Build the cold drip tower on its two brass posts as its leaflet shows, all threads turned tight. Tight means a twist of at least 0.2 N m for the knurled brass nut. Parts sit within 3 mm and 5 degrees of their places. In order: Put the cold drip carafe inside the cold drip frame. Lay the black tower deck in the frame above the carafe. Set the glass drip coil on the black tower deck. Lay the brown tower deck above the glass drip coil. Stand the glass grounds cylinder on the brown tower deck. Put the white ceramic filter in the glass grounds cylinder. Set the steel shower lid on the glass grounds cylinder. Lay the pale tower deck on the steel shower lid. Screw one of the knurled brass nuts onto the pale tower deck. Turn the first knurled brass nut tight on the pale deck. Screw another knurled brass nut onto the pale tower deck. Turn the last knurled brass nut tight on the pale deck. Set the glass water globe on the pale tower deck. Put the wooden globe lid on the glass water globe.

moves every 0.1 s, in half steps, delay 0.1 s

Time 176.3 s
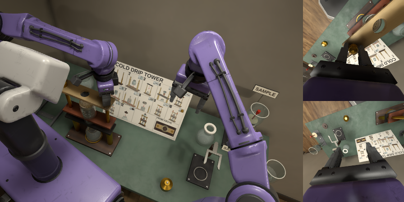C553 R540636350500600500410500544074e560610274 L475667373499600500466500594025e394610393

L500500500500584500500e506532525
L500500500500612500500
L500500500498628499500
L500500500498632499500e513548533
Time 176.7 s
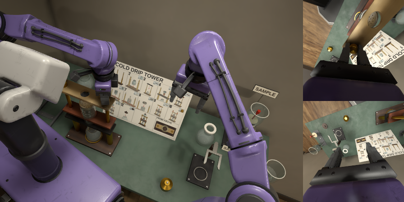C553 R540636350500600500410500544074e560610274 L475667373499600500503500600025e395614396

L499500497500632500500
L499500497500630500500e518550529
L499500497500630500500
L499500497500630500500
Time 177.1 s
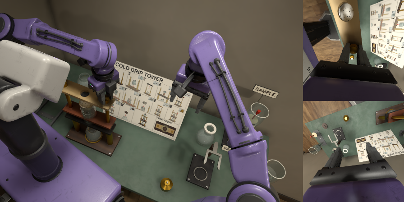C553 R540636350500600500410500544074e560610273 L475667373500600501576500565025e397623401

L498500496500630500500e520548521
L498500496499630502500
L498500496499632502500
L496500495499632502500e523550516
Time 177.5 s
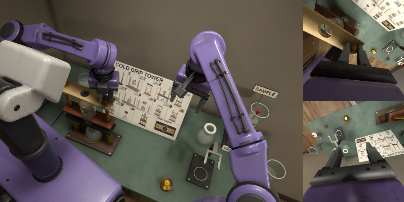C553 R541636350500600500410500544074e560610273 L476667373500600501599500490025e400631405

L496500495499632502500
L495500497499630502500
L495500497497630501500
L495500497499632502500e515530506
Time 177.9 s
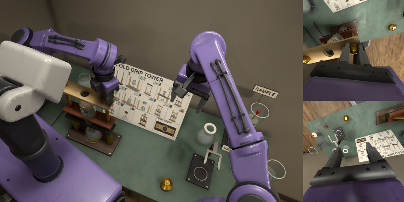C553 R541636350500600500410500544074e560610273 L476667373500600501560501420025e404640408

L494500499499632502500e505514503
L494500499500632500500e500502500
L494500499499630502500e497500501
L493500500499628502500e497500501
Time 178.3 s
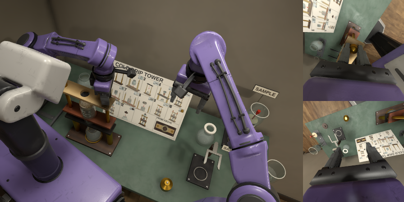C553 R541636350500600500410500544074e560610273 L476667373500600501482501402025e406644409

L493500500499612502500
L495500501499590502500
L495500501500556500500
hold
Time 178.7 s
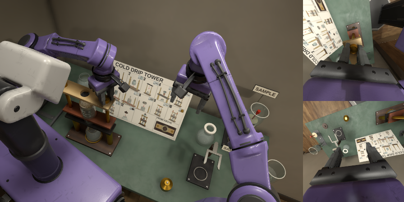C553 R541636350500600500410500544074e560610273 L476667372500600500422500438025e407645409

hold
hold
L497500501500500500500
hold
hold
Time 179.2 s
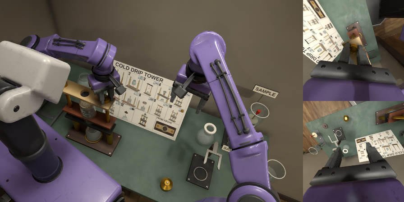C553 R541636350500600500410500544074e560610274 L476667372501600500415500448025e408647409

hold
L499500502500500500500
hold
hold
hold
L499500502500500500500
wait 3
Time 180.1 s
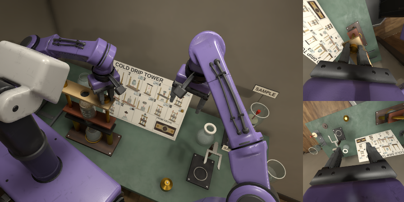C553 R540636350500600500410500544074e560610274 L476667372501600499414500449025e408647409

hold
L497500501502468501511
L497500501502436501500
L497500501502402501500
L498500499500384500500e477454491
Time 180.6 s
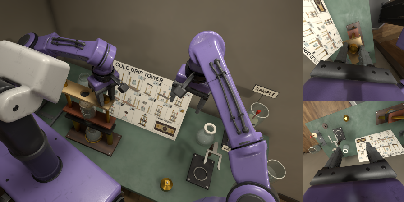C553 R540636350500600500410500544074e560610274 L475667373500600500429500430036e407645409

L500500500500372500500
L500500500500368500500e477454489
L500498500500366500500
L500498500500366500500
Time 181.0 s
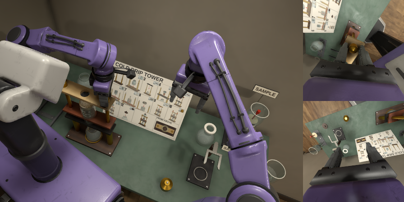C553 R540636350500600500410500544074e560610274 L475668373500600500500500400036e403636407

L500498500501368498500e478452482
L498500499501368498500
L498500499500368500500
L500500500500368500500e484456476
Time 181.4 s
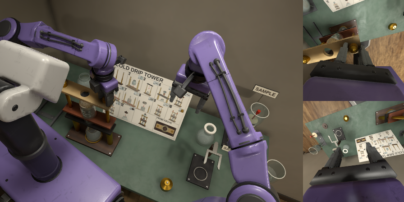C553 R540636350500600500410500544074e560610273 L475668372500600500574500433036e399627404

L500498500500368500500
L500498500500368500500
L500498500500368500500e487454471
L500500500500368500500
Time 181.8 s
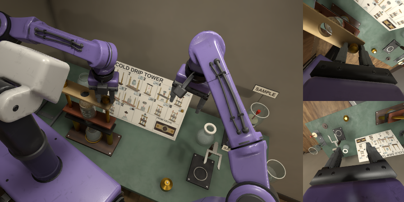C553 R540636350500600500410500544074e560610274 L475667373500600500599500510036e396618399

L500500500500368500500
L500500500500368500500e489454463
L500498500500368500500
L500498500500368500500e492456458
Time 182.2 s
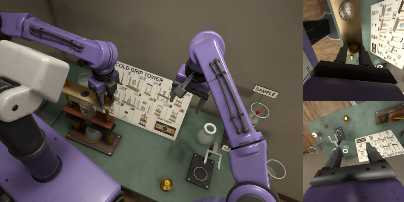C553 R540636350500600500410500544074e560610274 L475668373500600500559500581036e394610393

L500498500502368501500
L500500500500370500500e497458454
L500500500500386500500e498474471
L500500500500412500478e498494492
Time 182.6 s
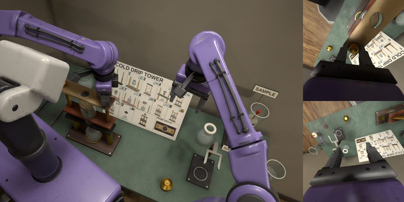C553 R540636350500600500410500544074e560610274 L475667373500600500481500598036e393601384

L500500500500472500500
L500500500500532500500e501524526
L500500500500586500500
L500500500500616500500
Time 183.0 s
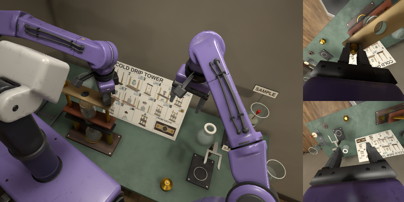C553 R540636350500600500410500544074e560610274 L475667373500600500470500595024e393602384

L499500497500630500500e507548548
L499500497500632500500
L499500497500632500500
L499500497500632500500e511550537
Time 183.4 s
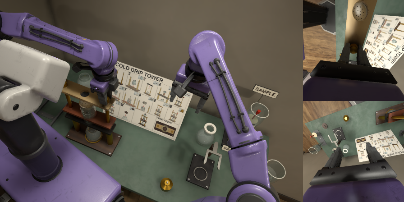C553 R540636350500600500410500544074e560610273 L475667373500600500547500588024e394610393

L499500497500634500500
L499500497500634500500
L499500497500632500500e515548530
L499500497499632502500
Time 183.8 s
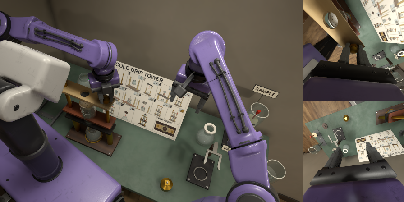C553 R540636350500600500410500544074e560610274 L475668373500600501597500524024e396618399

L499500497499632502500
L498500496500634500500e518550525
L498500496500634500500
L498500496499634502500
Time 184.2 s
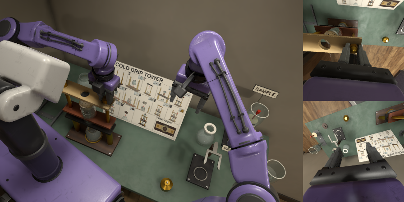C553 R540636350500600500410500544074e560610273 L476668373500600501583500444024e399626403

L498500496499632502500e522548518
L497500498499632502500
L497500498500632500500e526556515
L497500498500632500500
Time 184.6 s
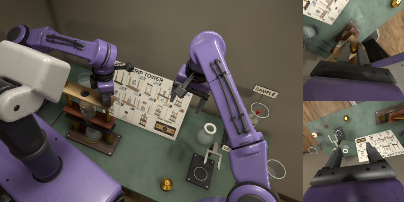C553 R541636350500600500410500544074e560610273 L476668373500600500514500401024e402635407

L497500498500632500500
L497500498500630500500e519530504
L497500498500614500500e508516502
L498500499499592502500
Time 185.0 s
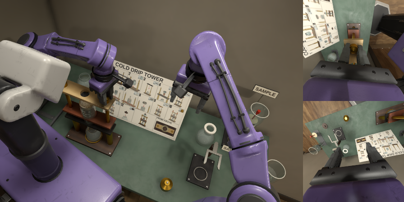C553 R541636350500600500410500544074e560610273 L476668373500600501437501422024e407644409

L498500499499556502500
L497500501500526500500
hold
hold
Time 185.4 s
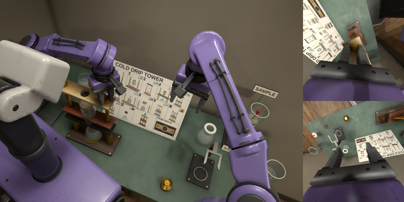C553 R540636350500600500410500544074e560610273 L476668373500600500415500447024e408646409

hold
L498500499500472500511
L498500499500440500500
L498500499500404500500
